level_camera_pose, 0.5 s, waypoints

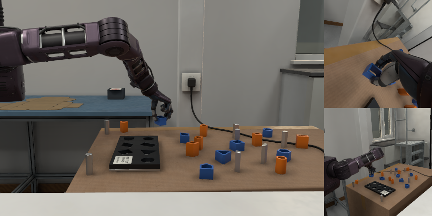R -2 247 1094, 0 100 0, 90 0 44, 26, tips 12 18 105, 20 56 105, 5 57 105, -8 34 50, -18 34 45. Base. Camera 321, 0 19 98, 100 -1 0
R500562524500600500590500544026t500500500i500500500m500500500r500500500l500500500 B500500500

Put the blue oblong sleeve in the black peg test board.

R494560497500600501568500574012t501511498i499495499m500496499r500501498l500501498
